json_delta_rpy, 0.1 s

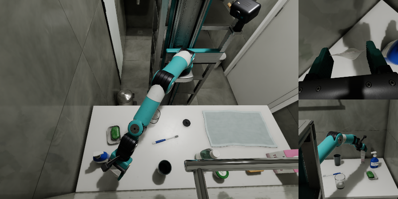R 849 -526 161, 56 -42 -71, -60 -80 0, 65. Camera 890 -394 915, -51 7 -86, 6 100 4

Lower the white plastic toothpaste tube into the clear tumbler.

{"arm": {"position": {"x": 2.4, "y": -1.4, "z": -2.6}}}
